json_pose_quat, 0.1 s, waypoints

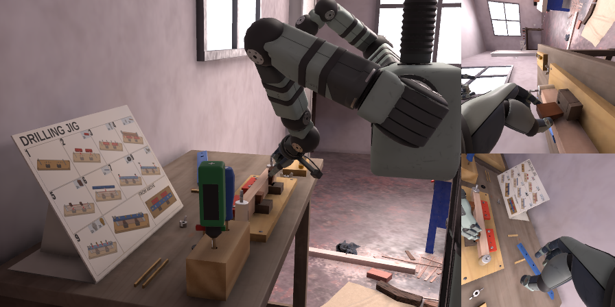R 407 -320 289, 0 0 -100, 87 50 0, 26, tips 13 13 104, 13 66 105, 5 36 62, -8 34 55. L 379 -154 80, 64 -18 -75, 4 98 -19, 15, tips 13 -20 104, 12 -57 105, 5 -38 53, -9 -35 47. Base. Camera 146 1099 432, 27 -94 -23, -96 -27 0
{"right": {"position": [0.407, -0.320, 0.289], "rotation": [0.002, -0.502, -0.865, 0.002], "gripper": 0.026, "thumb": [0.013, 0.013, 0.104], "index": [0.013, 0.066, 0.105], "middle": [0.005, 0.036, 0.062], "ring": [-0.008, 0.034, 0.055]}, "left": {"position": [0.379, -0.154, 0.080], "rotation": [0.339, -0.012, 0.935, -0.099], "gripper": 0.015, "thumb": [0.013, -0.020, 0.104], "index": [0.012, -0.057, 0.105], "middle": [0.005, -0.038, 0.053], "ring": [-0.009, -0.035, 0.047]}, "base": [0.000, 0.000, 0.000]}

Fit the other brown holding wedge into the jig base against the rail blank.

{"right": {"gripper": 0.027, "thumb": [0.012, 0.012, 0.104], "index": [0.013, 0.067, 0.105]}, "left": {"position": [0.378, -0.150, 0.076], "rotation": [0.335, -0.014, 0.937, -0.099], "gripper": 0.000, "thumb": [0.014, -0.037, 0.099], "index": [0.015, -0.040, 0.100]}}
